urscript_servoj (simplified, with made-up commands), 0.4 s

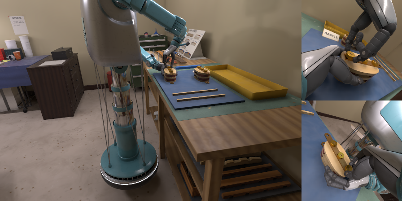R joints 62 2 -85 60 91 -101 -126, 351 -28 952, 0 0 -100, -100 -9 0, 12, tips 16 27 125, 15 65 125, 6 44 74. L joints 29 25 -83 75 20 15 96, 340 -62 901, -25 -92 -31, -97 24 6, 71, tips 16 -3 125, 22 -90 125, 5 -87 125. Torso joints 467. Base. Camera -218 -1164 1266, 32 85 -41, 93 -37 -5
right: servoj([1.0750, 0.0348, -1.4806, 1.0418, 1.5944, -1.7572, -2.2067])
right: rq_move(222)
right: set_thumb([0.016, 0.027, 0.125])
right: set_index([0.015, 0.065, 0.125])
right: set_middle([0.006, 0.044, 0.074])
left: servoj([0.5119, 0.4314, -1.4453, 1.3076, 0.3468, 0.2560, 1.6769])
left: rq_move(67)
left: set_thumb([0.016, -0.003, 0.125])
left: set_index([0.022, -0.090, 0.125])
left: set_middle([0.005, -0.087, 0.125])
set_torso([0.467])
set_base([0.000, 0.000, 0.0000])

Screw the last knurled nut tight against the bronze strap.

right: servoj([1.0751, 0.0341, -1.4805, 1.0401, 1.5946, -1.7569, -2.2068])
right: rq_move(255)
right: set_thumb([0.015, 0.039, 0.122])
right: set_index([0.016, 0.055, 0.123])
right: set_middle([0.006, 0.044, 0.071])
left: servoj([0.5187, 0.4317, -1.4535, 1.3066, 0.3511, 0.2504, 1.6877])
left: rq_move(108)
left: set_thumb([0.020, -0.025, 0.124])
left: set_index([0.021, -0.075, 0.125])
left: set_middle([0.003, -0.084, 0.125])
